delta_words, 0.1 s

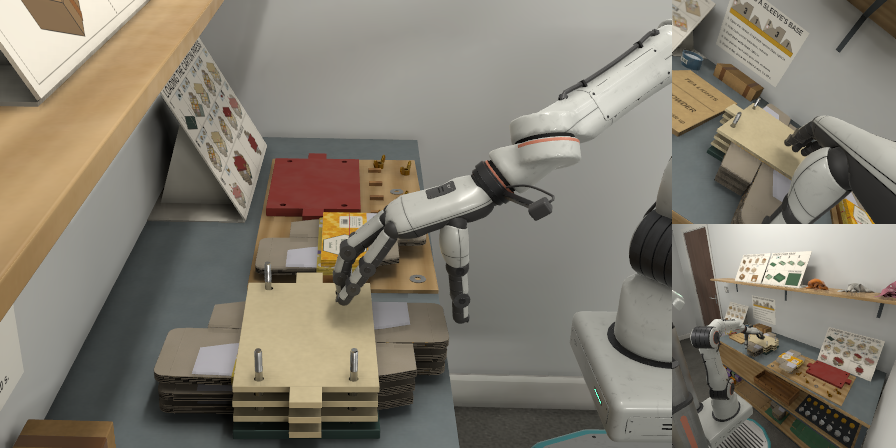R 99 642 1124, -19 98 -4, -98 -19 0, 136, tips 21 -16 175, 30 150 176, 6 150 177, -18 151 172, -40 148 145. Base. Camera 759, 0 42 91, 100 -1 0

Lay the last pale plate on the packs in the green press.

R left 1 down 4 tipaway 0t500500500i500500500m500500500r500500500l500500500 B500500500
